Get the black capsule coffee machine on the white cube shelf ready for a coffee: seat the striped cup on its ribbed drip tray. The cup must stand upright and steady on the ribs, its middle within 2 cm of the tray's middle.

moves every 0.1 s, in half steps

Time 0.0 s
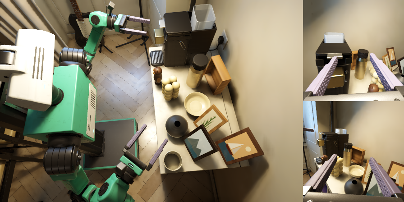C567 R498655284558507581581499442080e418706233 L490655405598507482483482403080e395704386

R498498500 L498498500500500500460
R497496483 L504506478501504504460
R495492459 L513516448504510513460
R493488438 L524524423505514519477
R491486423 L532530408506516521500
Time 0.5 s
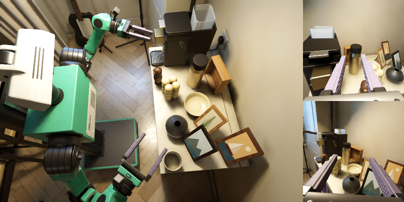C567 R497653274558507581581499442080e418705231 L495659393595518474477483404036e394703389

R490486421 L537534403508518522500
R490486427 L537536403506518523500
R492486440 L535536405506516523500
R494488452 L533534404508514522500
R497492469 L529534402507512519500
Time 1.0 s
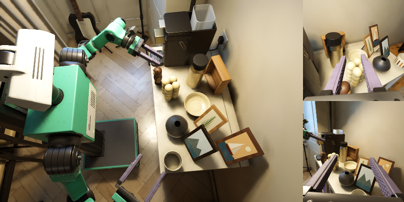C567 R495650257558507581581499442080e419702226 L505669366584539463467484407036e401694404

R498498487 L524534401507510517500e568450553
L518534400509508516500e579448544
L511534402509506516500e592452528
L505534403508504514500e602482500
L501534403508502512500e608514464
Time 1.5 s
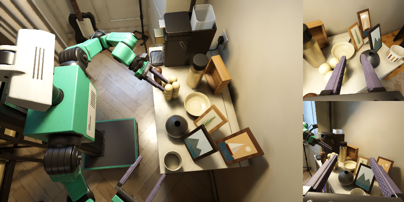C567 R495650256558507581581499442080e420702226 L509680339575554463465486408036e424683412

L498532398508502512500
L496532398508502512500
L493532399510502512500
L493532399510502510500
L493532399508500510500
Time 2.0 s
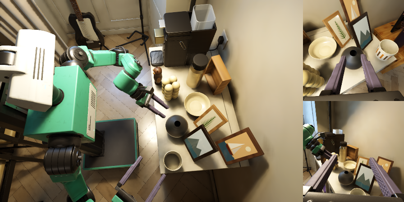C567 R495650256558507581581499442080e420702226 L509690311569565468465491407036e450689391

L493534401508500510500e563488418
L493536401508500510500e563464430
L497536404508500510500e559452429
L499538411506500509500e551450432
L502538419505500507500e541448438
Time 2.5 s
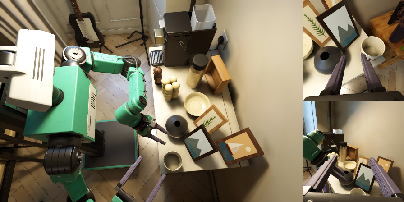C567 R495650256558507581581499442080e419702226 L508699286564573474467496406036e467680370

L507536436503500505500e529454450
L514534458501500504500e512478464
L512522478
L503508492500502502500
hold
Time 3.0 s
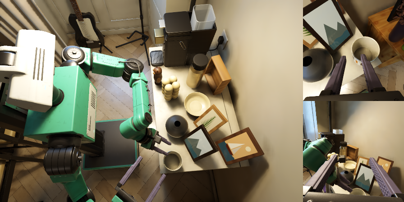C567 R495650256558507581581499442080e419702226 L511707276561575477467498406036e470675361

hold
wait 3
R497496504 L497496504
R495496503
hold
hold
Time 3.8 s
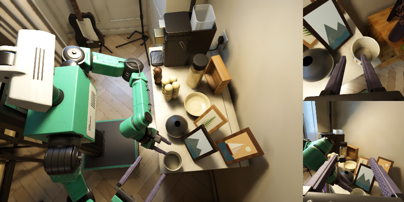C567 R495650256558507581581499442080e419702226 L511707276561575476467497406036e470675361

L502502500
L519524493498500500500e501500496
L537546486e503492492
L543552485
L539548487
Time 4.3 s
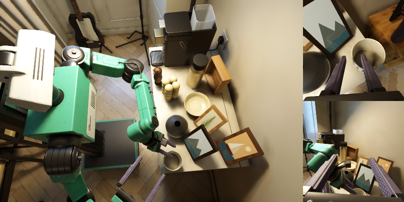C567 R495650256558507581581499442080e419702226 L518715273561575476467497406036e471674359

L528538489
L520528491e500500488
R497498504 L511514496e503492494
Le500496500
hold
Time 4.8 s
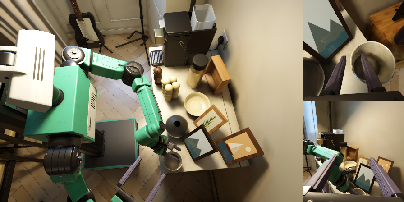C567 R495650256558507581581499442080e419702226 L523722271561575476467497406036e470674356

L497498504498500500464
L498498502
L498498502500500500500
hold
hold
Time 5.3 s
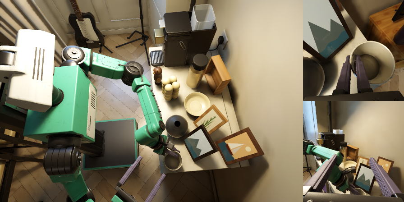C567 R495650256558507581581499442080e419702226 L523722271561575476467497406010e470675357

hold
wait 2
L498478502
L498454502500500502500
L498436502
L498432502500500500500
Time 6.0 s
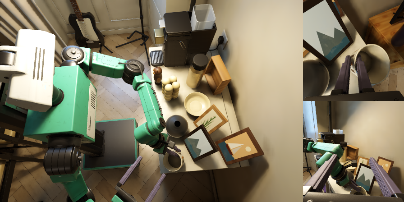C567 R495650256558507581581499442080e419702226 L523712271561576476467496406014e471671357

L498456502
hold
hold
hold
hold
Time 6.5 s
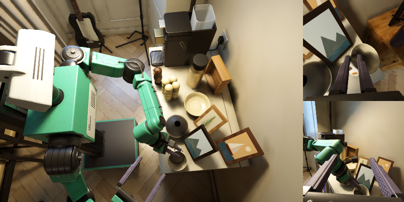C567 R495650256558507581581499442080e419702226 L523708271561576476467497406017e472669357

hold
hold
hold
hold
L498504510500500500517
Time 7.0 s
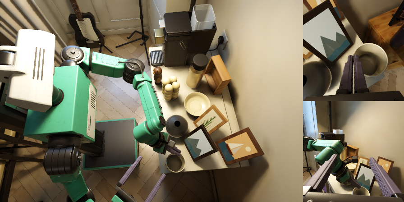C567 R495650256558507581581499442080e419702226 L523709271561576476467497406003e472669357

L500508522
L499512528
L497516528
L498516524
L499512516500500500516
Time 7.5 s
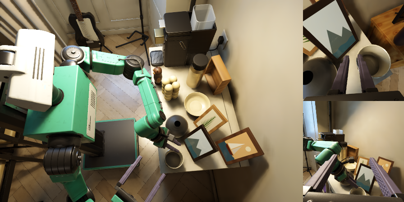C567 R495650256558507581581499442080e419702226 L523712277561576476467496406021e472671363

L498508510500500500500
hold
hold
L498498502
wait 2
L496506489
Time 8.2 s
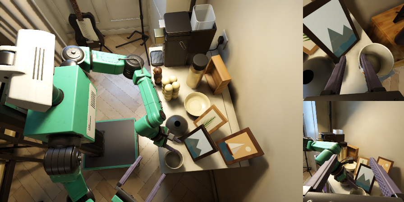C567 R495650256558507581581499442080e419702226 L523713278561576476467496406036e471672364

L494516477500500498500
L498524477
L503528484
L505526493
L506522499
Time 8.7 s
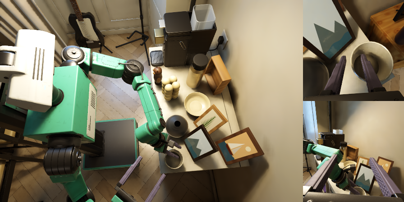C567 R495650256558507581581499442080e419702226 L524721273561575476467497406036e471674359

hold
L500502502
hold
L498498502500500500464
hold
hold
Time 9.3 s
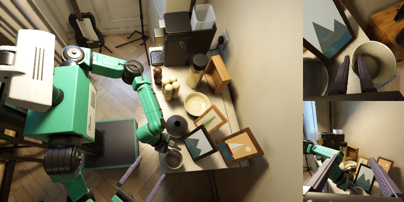C567 R495650256558507581581499442080e419702226 L524722273561575476467497406010e470674358

hold
hold
hold
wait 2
L498476502
L498454502
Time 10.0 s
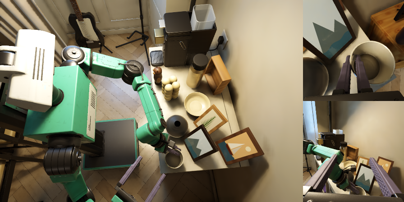C567 R495650256558507581581499442080e419702226 L524720273561575476467497406010e471674358

L498438502
L498432502
L498454502
hold
hold
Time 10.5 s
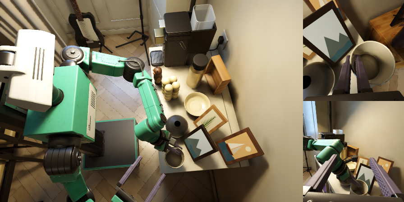C567 R495650256558507581581499442080e419702226 L524708273561575476467497406010e472669359

hold
hold
L484476522498498500500
L472452546
L464440567500496500500
L461436581
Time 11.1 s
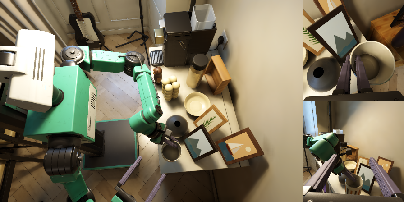C567 R495650256558507581581499442080e419702226 L520700282562575477468497405010e473667367

L460438586500496500500
L462442589500494502500
L463446593
L465452597502496500500
L468458602500494500500
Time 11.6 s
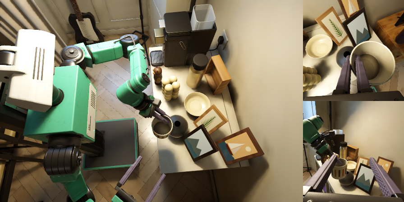C567 R495650256558507581581499442080e419702226 L510685306562575479471497404010e467662388

L470460602500494500500
L471464605500494500500
L471470607502494500500
L471476609502494500500
L471478609500494500500
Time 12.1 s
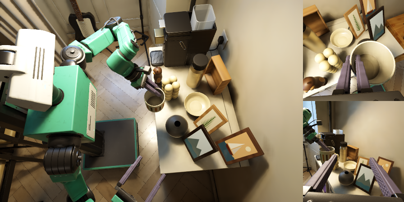C567 R495650256558507581581499442080e419702226 L502677335564575482476497403010e448658411

L471482609500492502500
L469486608500492502500
L467490606502492500500
L466494604502490500500e325422504
L462498601500490500500e331430470
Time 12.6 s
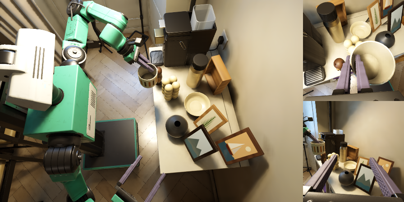C567 R495650257558507581581499442080e419702226 L494674364564576487483497401010e406643422

L461502605500486500500e350458453
L459512605500484500500e376486446
L458524602500482500500
L458540598502480500500
L460554590502476500500
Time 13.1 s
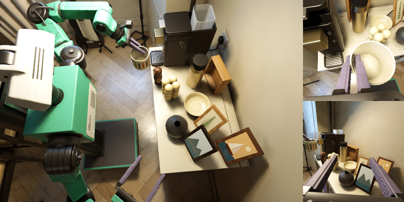C567 R495650257558507581581499442080e420702226 L483680392566575496498496400010e373638407

L465568581500474502500
L475578573500470502500
L490586567502466502500e511486508
L505586564502464502500e539486533
L526574559500464502500
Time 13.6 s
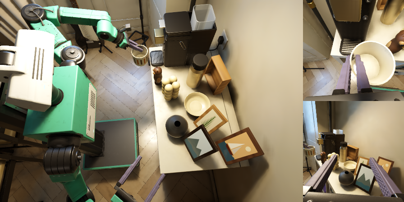C567 R495650257558507581581499442080e420702225 L479702412564575516527497404010e372636405

L545560559500464502500
L556542552500466500500
L556526542500470498500
L545518530500478498500
L531514520500486498500
